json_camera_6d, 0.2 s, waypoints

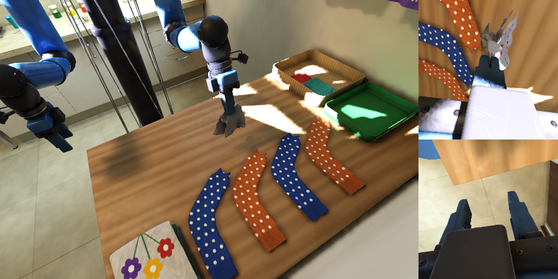R -460 4 631, 9 64 77, 41 68 -61, 54. L 65 -93 621, 25 82 51, -41 -39 82, 2. Base. Camera 601, -8 -63 -77
{"right": {"position": [-0.460, 0.004, 0.631], "rotation": [0.908, -0.367, 0.203, 0.411, 0.678, -0.609], "gripper": 0.054}, "left": {"position": [0.065, -0.093, 0.621], "rotation": [-0.877, 0.414, -0.245, -0.414, -0.388, 0.824], "gripper": 0.002}, "base": [0.000, 0.000, 0.000]}

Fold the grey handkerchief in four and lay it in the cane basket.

{"right": {"position": [-0.460, 0.005, 0.631], "rotation": [0.912, -0.358, 0.199, 0.402, 0.688, -0.604], "gripper": 0.054}, "left": {"position": [0.064, -0.093, 0.620], "rotation": [-0.876, 0.415, -0.245, -0.414, -0.387, 0.824], "gripper": 0.004}, "base": [0.000, 0.000, 0.000]}
